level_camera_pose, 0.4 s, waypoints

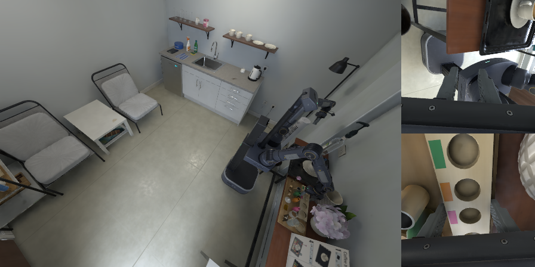R 992 1137 253, -10 98 -16, 84 0 -55, 66. L 1311 952 949, -31 82 -48, -45 -57 -69, 31. Base. Camera 2167, 7 79 61, 100 -9 0
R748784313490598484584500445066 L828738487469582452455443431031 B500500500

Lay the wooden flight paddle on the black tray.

R749775316489598484584500445056
